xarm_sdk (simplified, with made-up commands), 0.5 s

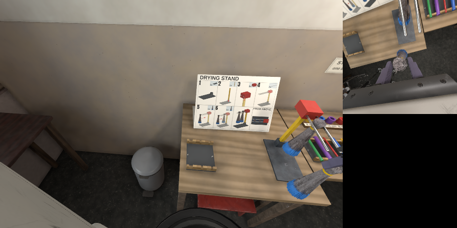R 619 -303 278, 24 8 -97, 30 -95 -1, 42. Base. Camera 243 34 685, 64 30 -71, 43 -90 0
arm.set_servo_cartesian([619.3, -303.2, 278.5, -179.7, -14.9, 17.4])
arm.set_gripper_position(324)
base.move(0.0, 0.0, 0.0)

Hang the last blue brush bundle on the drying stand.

arm.set_servo_cartesian([668.2, -341.1, 283.7, -179.9, -14.9, 17.4])
arm.set_gripper_position(248)
base.move(0.0, -0.1, 0.0)
